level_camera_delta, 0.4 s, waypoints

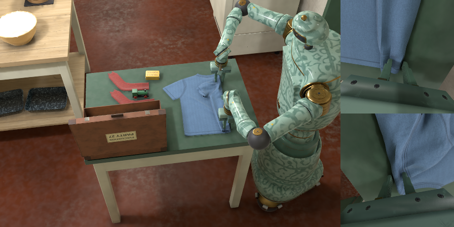R 249 1521 1514, 0 100 1, -100 0 -6, 28. L 267 1522 1180, 1 100 -1, 100 -1 6, 28. Base. Camera 1542, -1 77 64, 100 2 0

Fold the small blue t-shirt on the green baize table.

R490459495500497500503 L495467499500497500503 B500500500
